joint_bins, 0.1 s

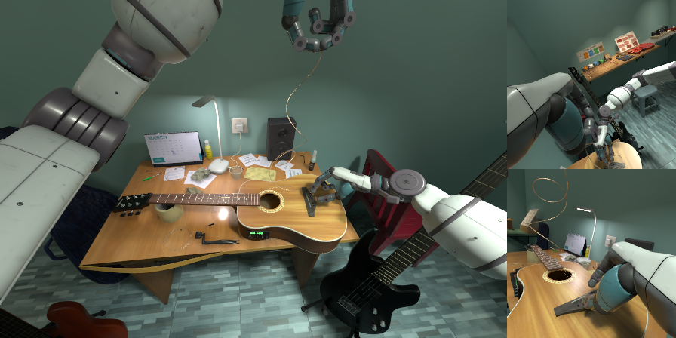R joints 36 61 -14 107 112 -41 -28, 655 -290 134, 8 61 -79, 79 45 43, 7, tips 22 39 154, 24 78 155, 8 54 93. L joints 115 10 -47 83 110 -89 -14, 625 -177 582, -24 -19 -95, 10 97 -22, 0, tips 24 -47 133, 28 -65 136, 9 -55 84. Torso joints 425. Base. Head -6 40. Camera 224 -8 638, 76 -8 -64, -10 -99 0

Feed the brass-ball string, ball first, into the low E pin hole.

128 128 128 128 128 128 128 16 128 128 128 128 128 128 128 128 128 128 126 126 122 137 124 116 0 128 128 128 128 128 128 128 128 128 127 128 128 128 128 128
